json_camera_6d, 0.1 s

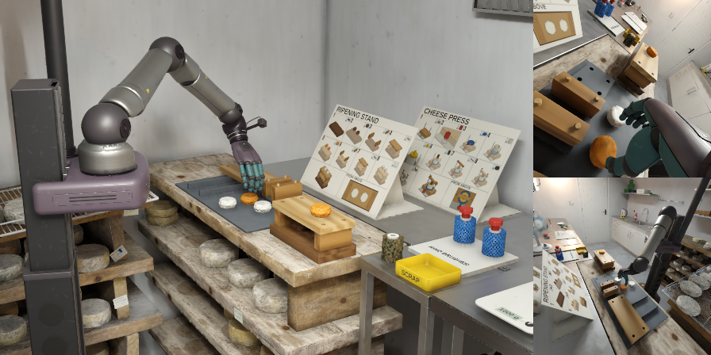R -45 20 2250, 0 95 30, 49 26 -83, 64, tips 15 7 124, 21 86 125, 4 87 126, -12 87 122, -28 88 110. Base. Camera 768, 0 -95 -30
{"arm": {"position": [-0.045, 0.020, 2.250], "rotation": [0.870, -0.150, 0.469, 0.492, 0.257, -0.831], "gripper": 0.064, "thumb": [0.015, 0.007, 0.124], "index": [0.021, 0.086, 0.125], "middle": [0.004, 0.087, 0.126], "ring": [-0.012, 0.087, 0.122], "little": [-0.028, 0.088, 0.110]}, "base": [0.000, 0.000, 0.000]}

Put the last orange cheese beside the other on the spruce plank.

{"arm": {"position": [-0.054, 0.034, 2.270], "rotation": [0.882, -0.144, 0.449, 0.472, 0.264, -0.841], "gripper": 0.064, "thumb": [0.015, 0.007, 0.124], "index": [0.021, 0.087, 0.125], "middle": [0.004, 0.087, 0.126], "ring": [-0.012, 0.087, 0.122], "little": [-0.028, 0.088, 0.110]}, "base": [0.000, 0.000, 0.000]}
